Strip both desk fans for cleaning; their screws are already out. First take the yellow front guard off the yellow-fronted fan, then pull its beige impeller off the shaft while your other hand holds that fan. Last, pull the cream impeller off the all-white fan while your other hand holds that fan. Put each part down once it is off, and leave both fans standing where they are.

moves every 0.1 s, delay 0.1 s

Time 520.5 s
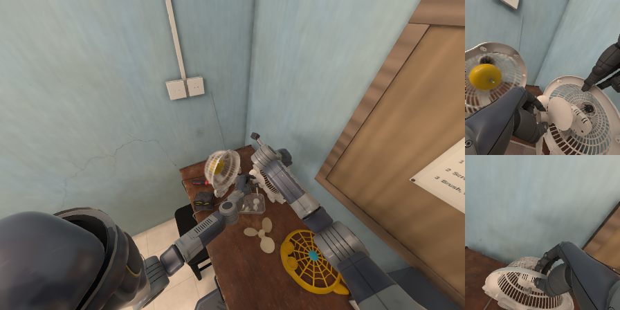C544 R549632374500593537589483541008t514530625i524553625m507553622r490543556l478541551e567611280 L527657363578547540538516409005t511466623i516435625m507455563r490457556l478458550e441636265

Rt501483499i500519500m500526502r500498506l500499503 L493499487497504517500
R500497499t501483499i500518500m499519501r500499504l501498506 L492499485497505517500t511461479i508544474
R500498499t501493500m499508500l500499503 L492500483497505517500
Rt500501500r500500502l500500503 L492500483497504517500
Rt500504501l500500502 L492501482497504517500
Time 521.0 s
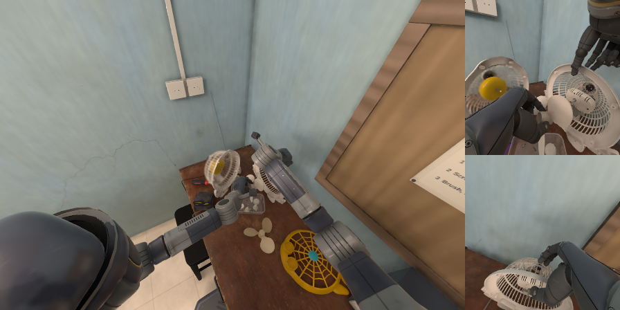C544 R549632373500593537590483541048t515514624i524575625m507577625r490541561l478540556e567611279 L522657354562572531524521405006t514466623i516435625m507455563r490457556l478458550e430632273

R500497499r500500502 L492502481497504517500
R499486498r500500502 L491502480496504517500
R498474497t500496500i500505500m500504501r500500502l500500501 L491502478496505517500
R499471495500499500500t500487500i500513500m500512501 L491504476497505517500
R501475489500498499500t500488500r500499501 L489505476497504517500
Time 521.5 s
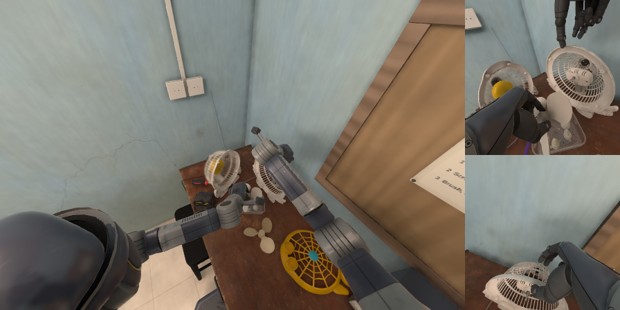C544 R549624373500593538589483541050t515515625i524579625m507579625r490541564l478540559e567609281 L516659343537590522509520402006t516467623i516435625m507455563r490457556l478458550e425628280

R508486476499496498500r500499501l501499501 L489505474497504517500e506505494
R514498462498493497500r500499501 L490506473497504517500e511511481
R518505453498491496500e525525466 L490507471497504517500e511510482
R519508449498489496500e524526459 L489507470497504517500e507505492
R520509449497489496500 L487508470497504517500
